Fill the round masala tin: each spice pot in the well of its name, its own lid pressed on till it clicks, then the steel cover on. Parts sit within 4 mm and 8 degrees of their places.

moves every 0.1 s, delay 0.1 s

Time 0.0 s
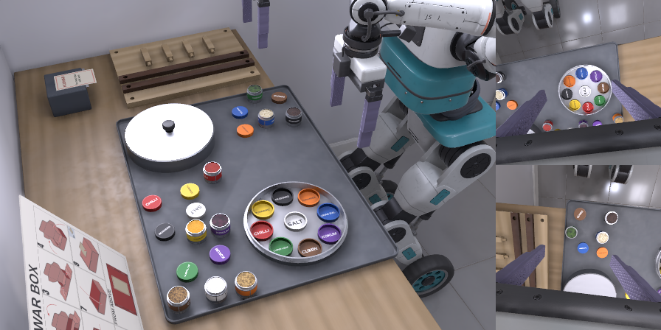C544 R498687566500600500528500404128e535632630 L545680462500600500527500404128e619622458

hold
B501500496
B504500486
B509500472
R499501501 L498500501 B513499458
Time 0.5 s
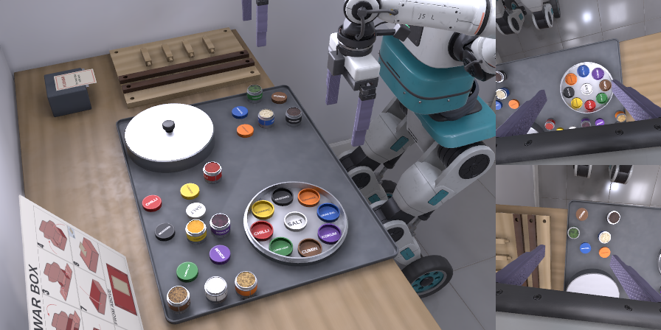C544 R496687571500600500523500403128e535632634 L539680466500600500523500403128e612622458

R499501502 B516499446
B519499438
L500500501 B521499433
B522499430
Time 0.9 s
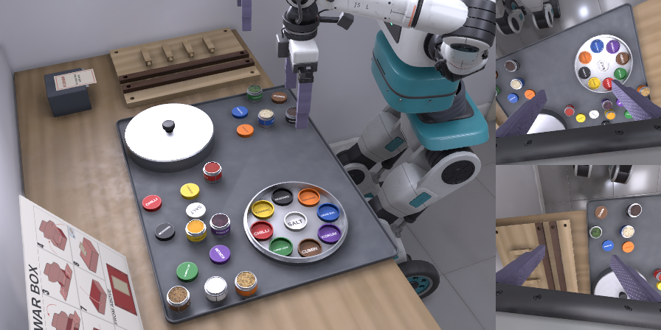C544 R489687595500600500505500400128e540632650 L511680483500600500505500400128e582622462

B521499429
B520499432
B519499439
B516499448
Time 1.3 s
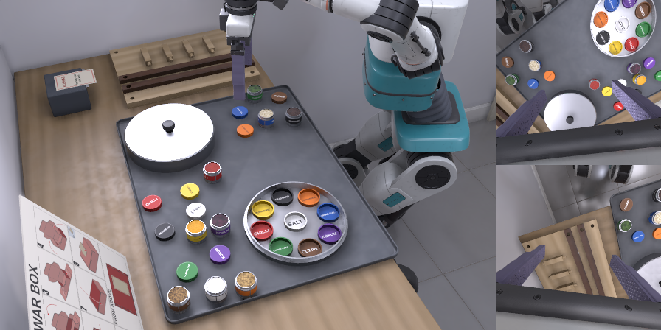C544 R487688625500600500482500402128e548632665 L483680511500600500482500402128e550622472

B513499458
B509499471
R500499499 B504500485
L501500498
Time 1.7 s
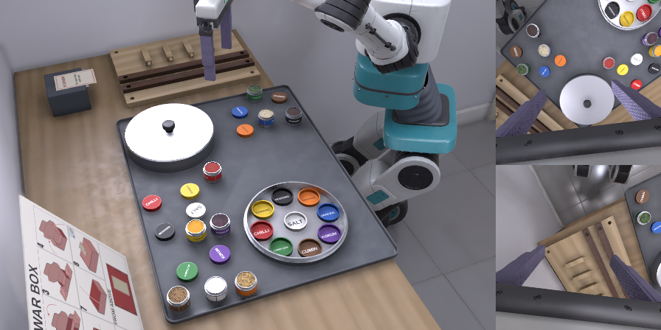C544 R488688635500600500474500403128e553632671 L475680522500600500474500403128e537622480

R500499498
R500500499
hold
hold
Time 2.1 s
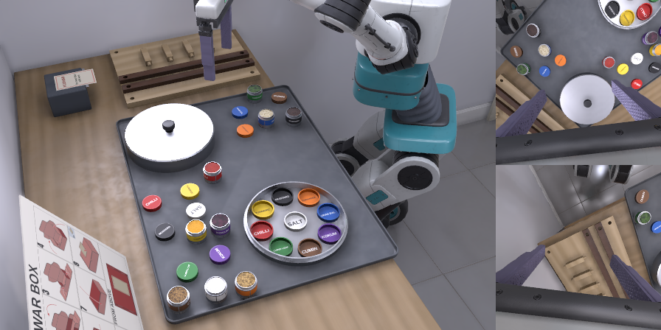C544 R488688634500600500475500403128e553632671 L476680521500600500474500403128e537622479

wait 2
L500500499
L501499496
L503499492501499500500
L505498489502499500500
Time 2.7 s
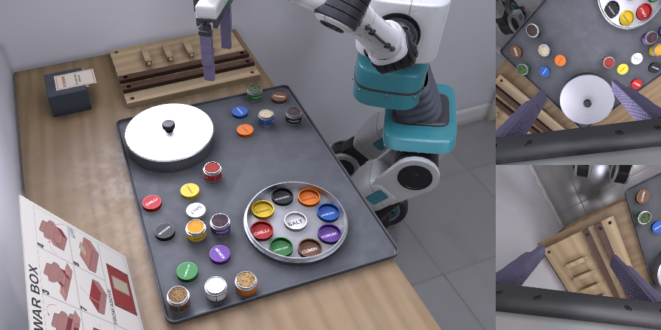C544 R488688634500600500474500403128e553632671 L476680519500600501475501403128e538623477

L506498485502499501500e511502488
L507498482503499501500e514503485
L509499481504499500500e515506483
L511501479505499500500e516509480
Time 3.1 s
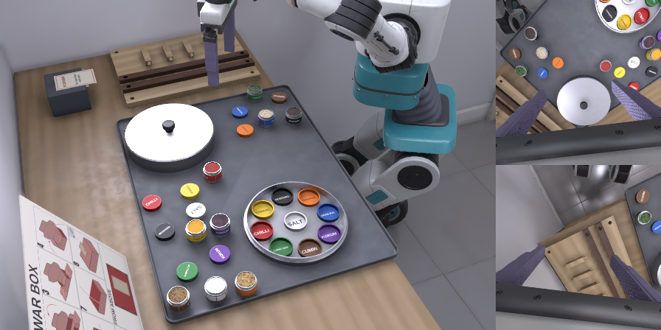C544 R489687634500600500474500403128e553632671 L480679512499600506476505403128e544625470

L513503479505500500500e518513478
L516505480506501500500e518516477
L517507482507501499500e518520477
L517510484508502499500e517524477
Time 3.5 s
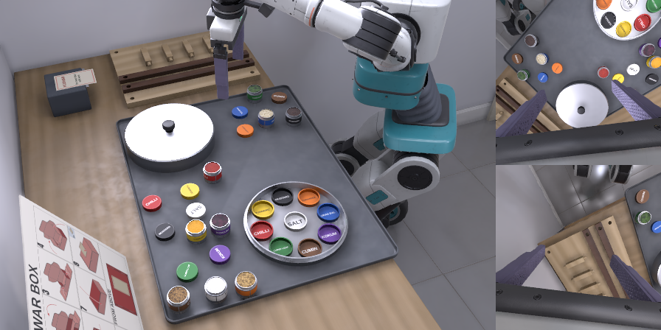C544 R488687634500600500474500403128e553632671 L485681504499599514476514404128e552632460

L516514487509503499500e516528478
L515517492510503500500e514532479
L513520497510504500500e510536481
L511523502510504499500e505540484
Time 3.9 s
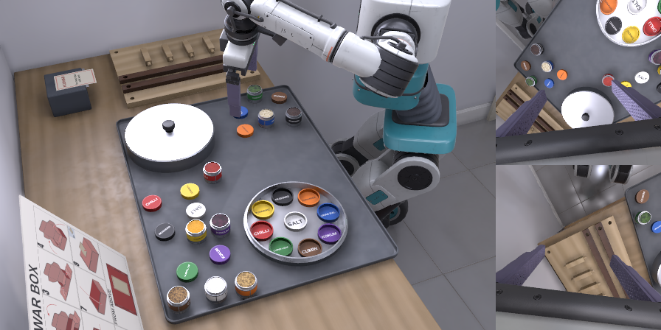C544 R489687634500600500474500403128e553632671 L492688499500596529472528408128e559647450

L508526508510504499500e501543487
L504528515510505499500e494544492
L501528522509505499500e487545496
L498527529508505498500e481546501
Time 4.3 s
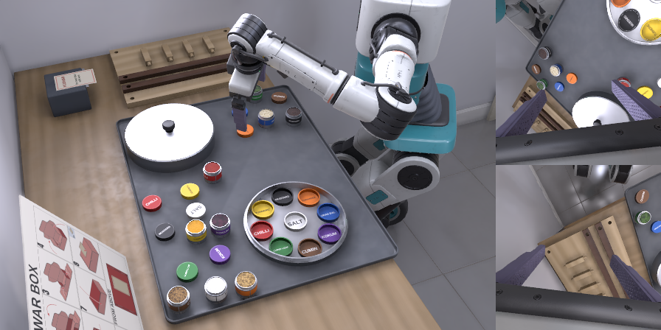C544 R489688634500600500474500403128e553632671 L495701506504589545465544417128e556668446

L497523536507506498500e474543508
L497520542505505497500e471536513
L496516547504504497500e467529518
L498513550502503496500e466522521
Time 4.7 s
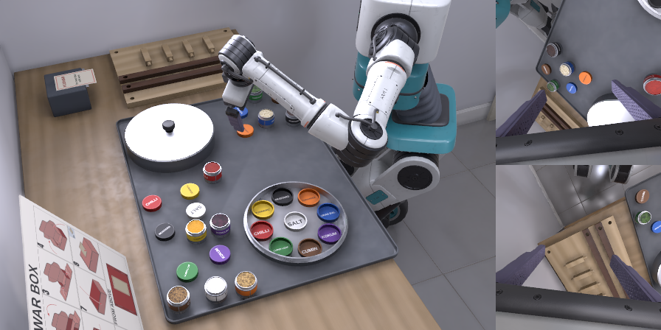C544 R488687634500600500474500403128e553632671 L494709521511585552461552424128e543684452

L500510550500502495500e465515524
L502506548497501494500e464505526
L504505546495500494500e466501527
L505504543493499496500e468495528
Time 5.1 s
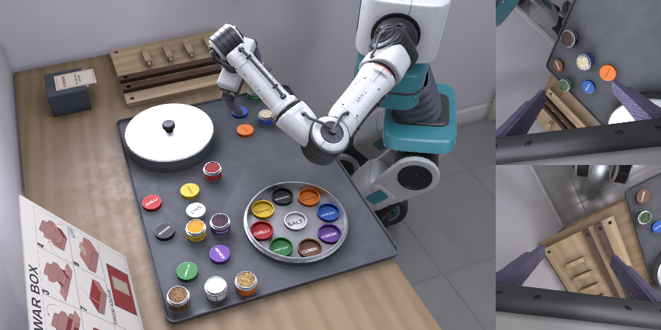C544 R488688634500600500474500403128e553632671 L494713543520585549463553423128e527688464

L506503540491499497500e470489528
L506503536490498499500e472485529
L506503531490498500500e477482526
L506502526489498502500e480478525
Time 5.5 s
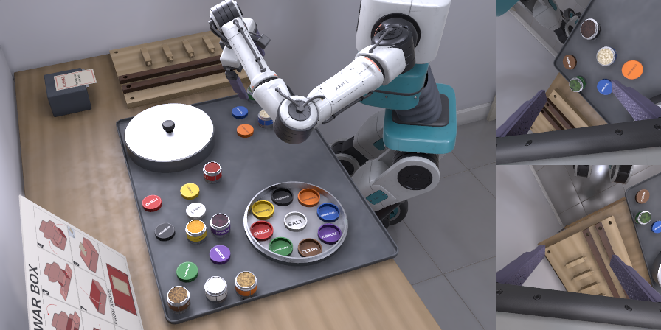C544 R488688634500600500474500403128e553632671 L497715561522591536467542415128e514682477

L505502521488497504500e482478527
L503502517489497505500e485478524
Re500501500 L502502513490497505500e489477521
L501502510490496505500e492477519
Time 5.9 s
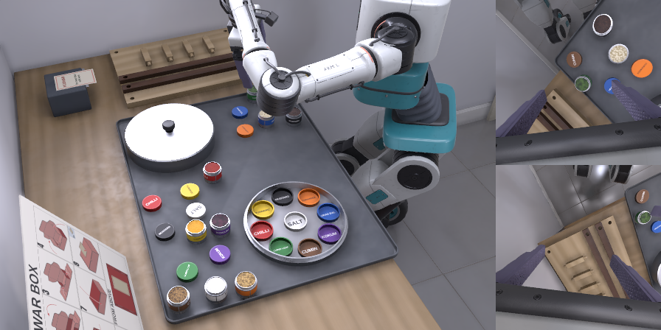C544 R489688634500600500474500403128e553633671 L499716569515597520469524408128e508672488

L499501508491496506500e494478517
L498501505492497506500e495483517
L498501503493497505500e497484513
L498501502494497505500
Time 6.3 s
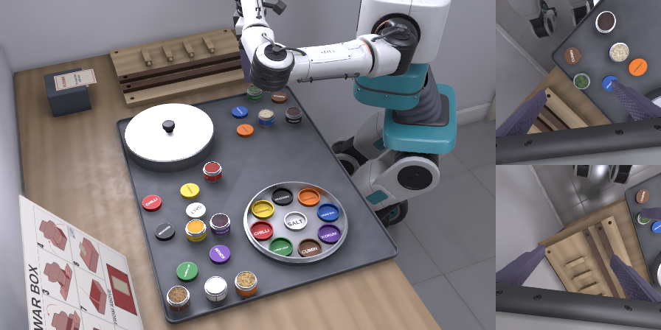C544 R489687634500600500474500403128e553632671 L499717572506600506473508404128e505663496

L498500501496498504500e499490508
L499500500497499503500
L499499500
hold
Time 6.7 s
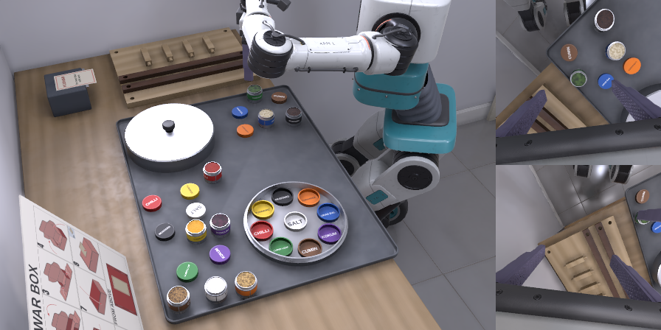C544 R489687634500600500474500403128e553632671 L498717573500600500475500403128e505660499

L500500500500500500500
hold
hold
L500517500500500500460e500503499
L500534500500500500460
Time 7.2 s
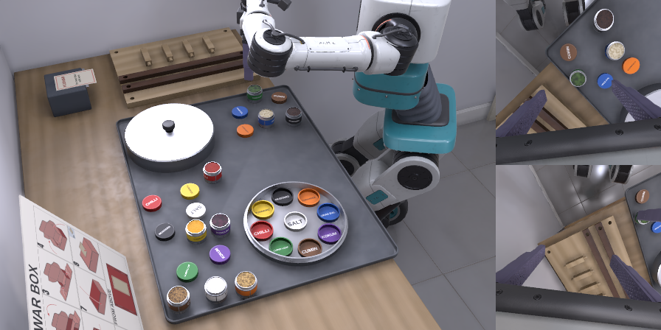C544 R489688634500600500474500403128e553632671 L498720573500600500475500403128e505660499

L499540500500500500460
L499536500
L500522500500500500460
L500507500500500500465
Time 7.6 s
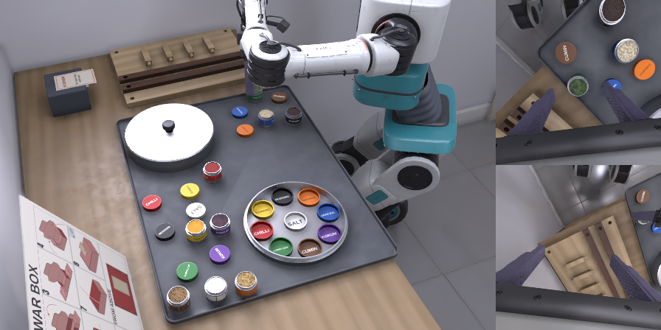C544 R488687634500600500474500403128e553632671 L498735573500600500475500403064e504667498

L500500500
hold
hold
hold
L500509500
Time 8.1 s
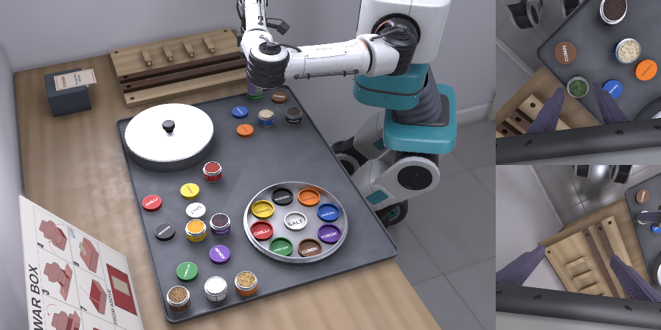C544 R488687634500600500474500403128e553632671 L498734573500600500475500403058e504667498

L501517500
L501516500
L500510500501499500460
L500506501501499500460
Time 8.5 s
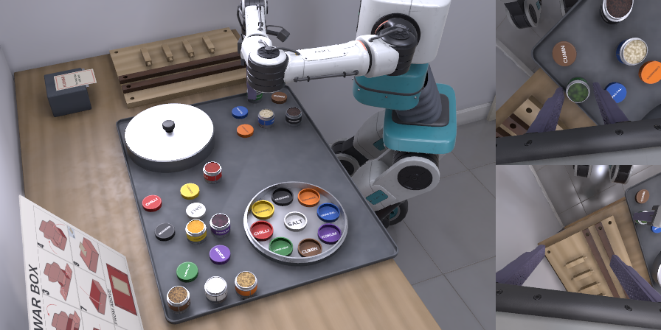C544 R488687634500600500474500403128e553632671 L498741573500600500476500403058e504671498

L500503500500500500460
hold
L500500500500500500460
L500500500500500500490
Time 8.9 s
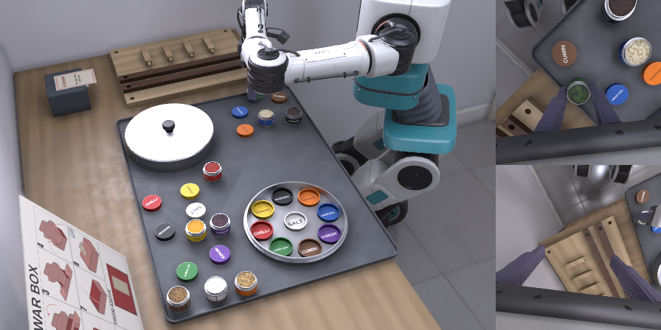C544 R488687634500600500474500403128e553632671 L498741573500600500476500403044e504671498

L500500500500500500490
L500500500500500500490
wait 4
L500492499
L500483497
L501475488
L502471476
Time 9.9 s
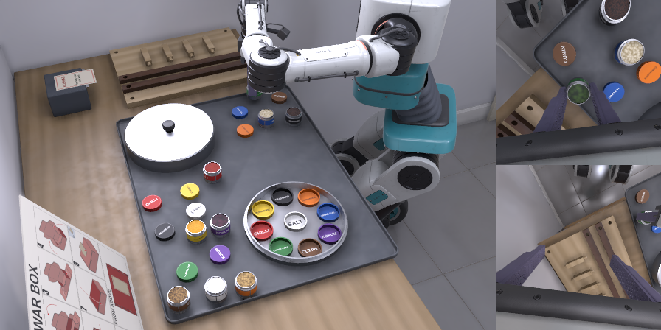C544 R488688634500600500474500403128e553632671 L498735570500600500476500403044e505668495

L504475462e516487465
L506482452
L506491448
L505497446499500500500
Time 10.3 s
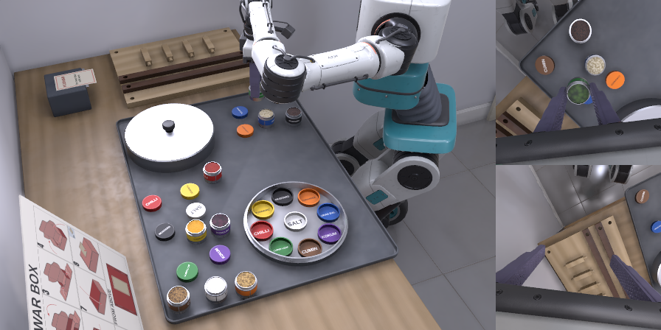C544 R489687634500600500474500403128e553632671 L500726551500600501476501403044e515665477

L505500446
L506500447
L506500447
L505500447
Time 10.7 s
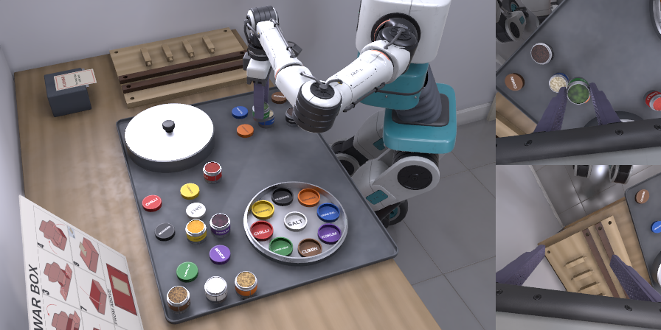C544 R488688634500600500474500403128e553632671 L502726527500600501476501403044e532669458

L505500446
L505500446
L505500447
L505500447
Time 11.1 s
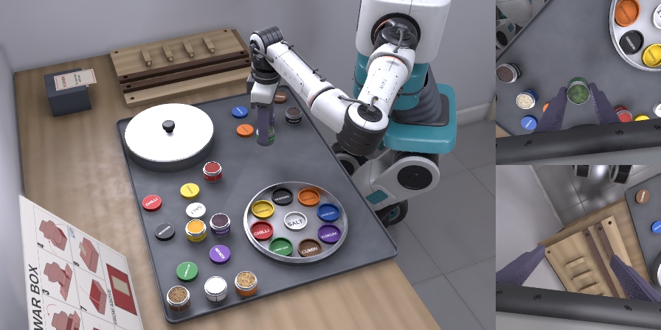C544 R489687634500600500474500403128e553632671 L505726503500600501476501403044e554672447

L505500447e542508490
Re500502500 L506500447e537510493
L505500447
L505500447
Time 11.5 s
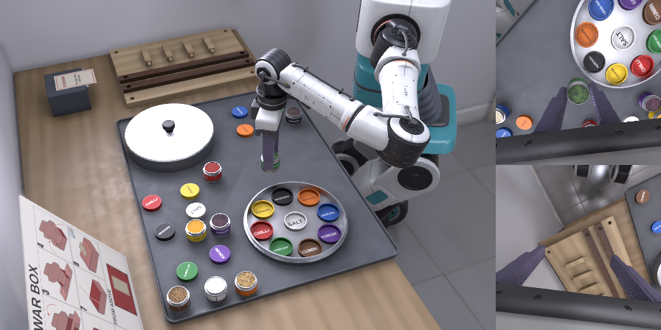C544 R489687634500600500474500403128e553633671 L507727479500600501476501403044e571676443

L506500446
L505500446
L505500447e514506501
L505500447e512500500
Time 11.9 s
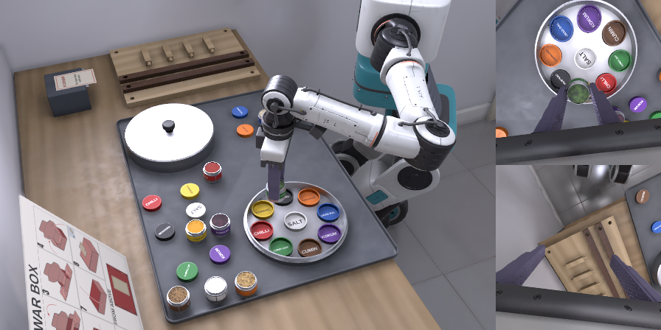C544 R489687634500600500474500403128e553633671 L509727455500600501476501403044e581678443

L504502450e510492500
L504504454e507495501
L503505466e502498500
L501506479
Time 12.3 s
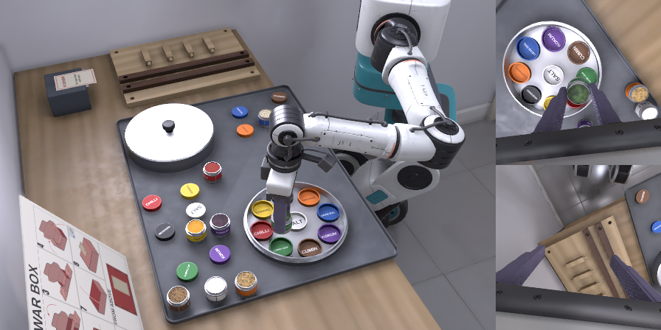C544 R488687634500600500474500403128e553632671 L511728435500600501476501403044e584676443

L500503491
L499500498
hold
hold
L499509501
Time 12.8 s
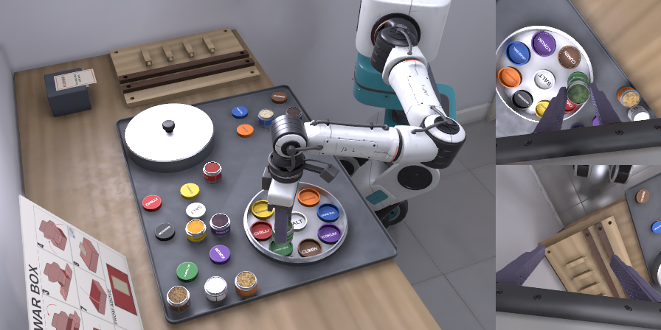C544 R489687634500600500474500403128e553633671 L511729432500600500476500403044e584676443

L499518502
L500520501
L500517501
L500512500
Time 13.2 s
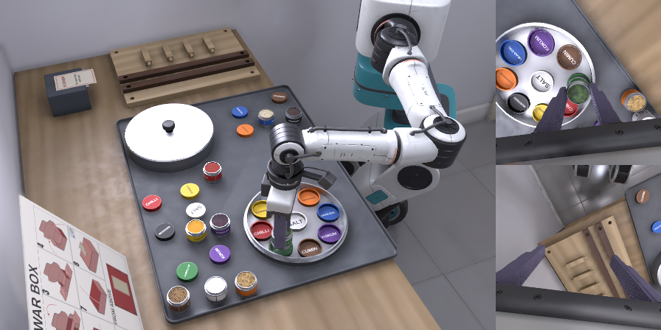C544 R488687634500600500474500403128e553633671 L511736433500600500476500403044e585676443

L500508500
L500507500
L500506500
L500503500
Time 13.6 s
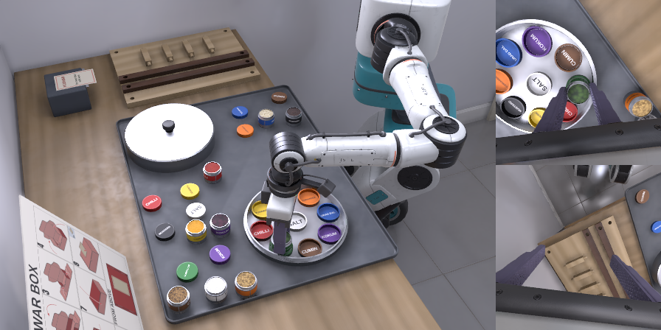C544 R488687634500600500474500403128e553633671 L511740433500600500476500403044e585675443

hold
L500502500
hold
L500502500500500500514
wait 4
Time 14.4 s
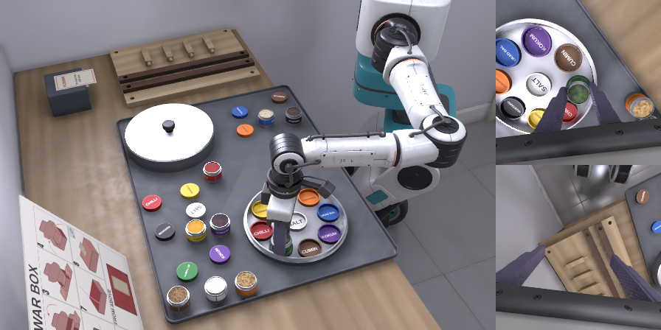C544 R489688634500600500474500403128e553633671 L511741433500600500476500403056e585675443

hold
L500499500
L500493500
L500485500
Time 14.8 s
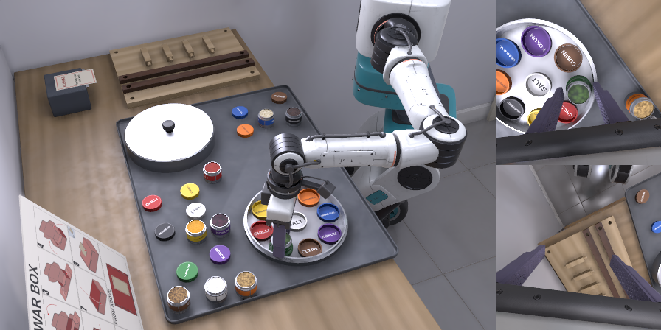C544 R488687634500600500474500403128e553633671 L511739433500600500476500403058e585675443

L500481500e498502500
L499481499e497504500
L495488493e491500499
L489496486
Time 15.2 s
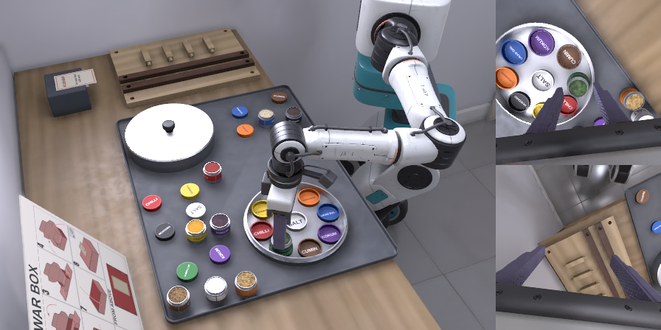C544 R489688634500600500474500403128e553632671 L509732431500600500476500403058e584676443

L480500473
L472501462
L470503459
L470504460
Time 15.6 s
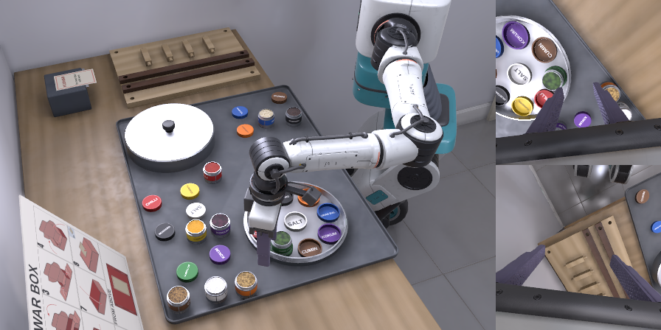C544 R488687634500600500474500403128e553633671 L497733415500600501476501403058e568674443

L477505468
L485506479
L493503489
hold
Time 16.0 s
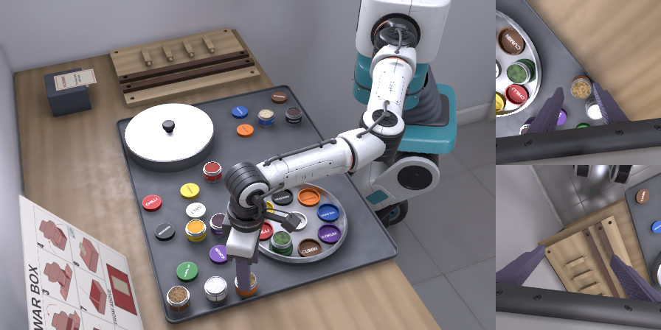C544 R488687634500600500474500403128e553633671 L492735407500600501476501403058e555673446

hold
hold
L499510499
L498518499
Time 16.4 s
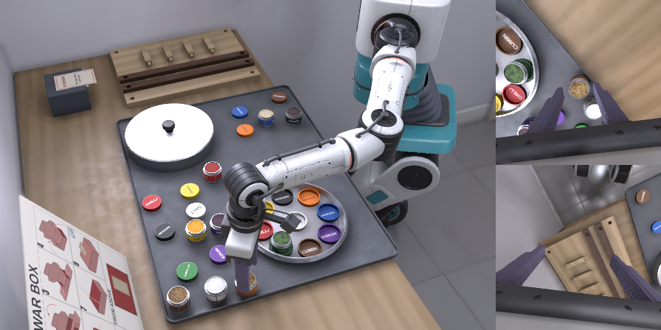C544 R489687634500600500474500403128e553633671 L492736407500600500476500403058e556673446

L498516500
L499510500500500500460
L500505500500500500460
L500502500500500500460
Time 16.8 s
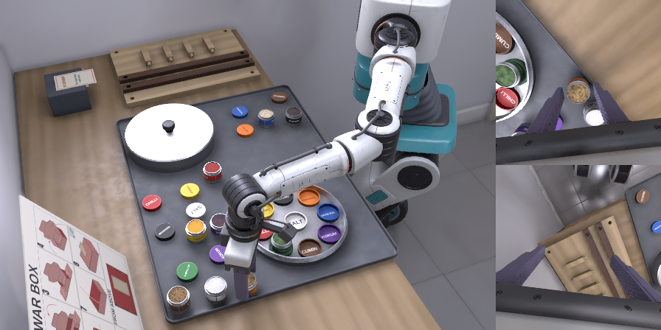C544 R489687634500600500474500403128e553633671 L491741407500600500476500403058e555674446

L500501500
hold
L500500500500500500490
L500500500500500500490
L500500500500500500490
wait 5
L500493500
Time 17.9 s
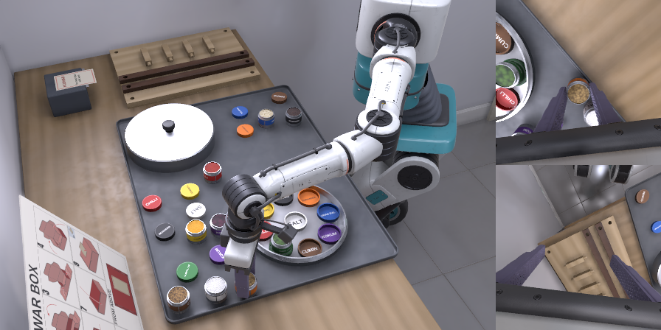C544 R488687634500600500474500403128e553633671 L491741407500600500476500403044e555674446

L501484500
L503475505
L506470512
L514474523
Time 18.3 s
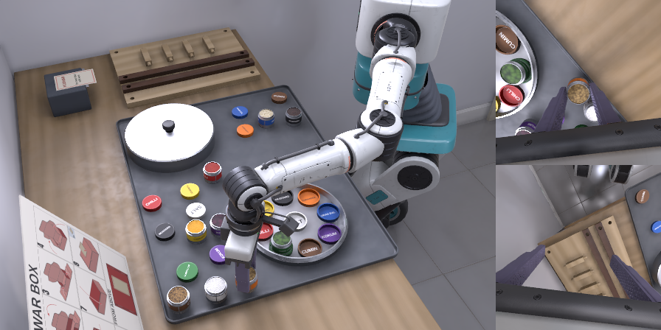C544 R488687634500600500474500403128e553633671 L492733409500600500476500403044e558673445

L521482534e535504492
Re500502500 L525491541e538507494
L526498544e536506497
L527501546e533505499
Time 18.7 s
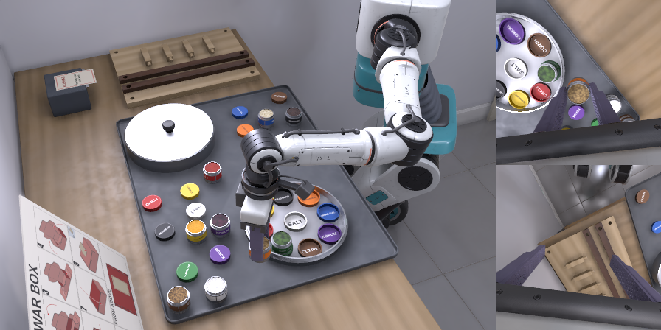C544 R489687634500600500474500403128e553633671 L501726424499600499476499403044e575675443

L528501547e532507501
L527501547e529500501
L527501546e527493502
L527500546e526491503
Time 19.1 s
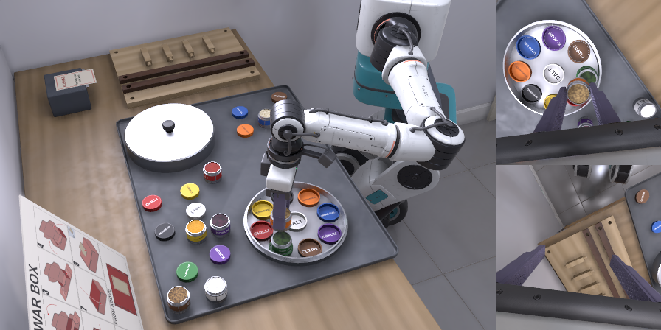C544 R489688634500600500474500403128e553633671 L514727444500600499476499403044e589675443

L527500546e523492503
L526503544
L523506541
L517506531
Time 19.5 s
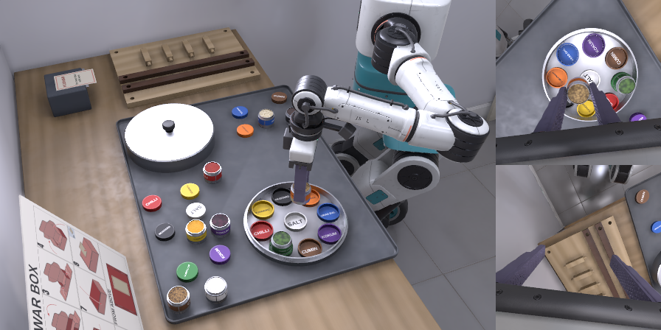C544 R489688634500600500474500403128e553633671 L525727463499600499476499403044e598673445

L511506519
L505504509
hold
hold
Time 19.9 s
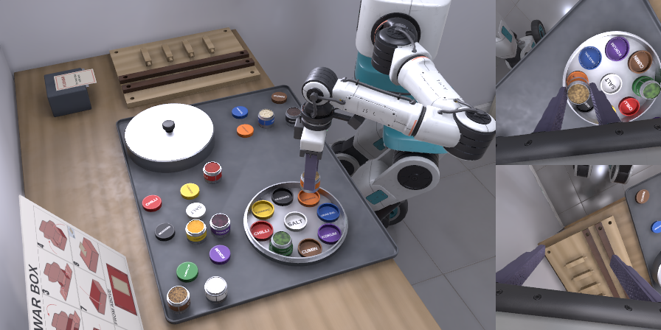C544 R489688634500600500474500403128e553633671 L529729470500600500476500403044e599673445

hold
L501509500
L501518500e503502500
L500519500e503503500
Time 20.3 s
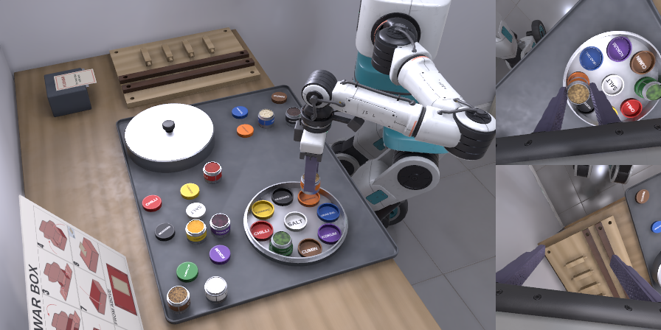C544 R489688634500600500474500403128e553633671 L530734470500600500476500403044e600673446

L500516500
L500512500
L500509500
L500507500
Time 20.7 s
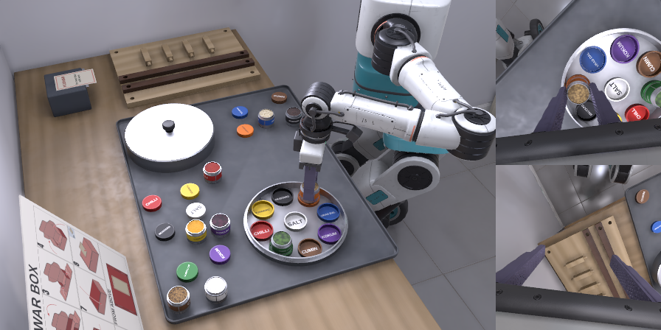C544 R489687634500600500474500403128e553633671 L530739470500600500476500403044e601673446

L500506500
L500504500
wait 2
L500502500500500500514
hold
